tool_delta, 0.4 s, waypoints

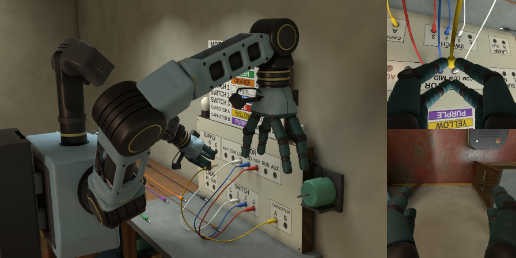R 142 247 914, 0 100 0, -46 0 89, 112, tips 19 -66 131, 19 66 131, -19 66 131, -19 -66 131. L 34 441 1591, 56 66 51, -67 0 74, 7, tips 19 11 130, 19 -12 131, -19 -6 128, -19 6 128. Base. Camera 691, -1 20 98, 100 3 0

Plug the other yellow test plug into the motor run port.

R500500500500500500500i500500500m500500500r500500500 L486406517520500517493t500492497i500514494m500506497r500494497 B500500500
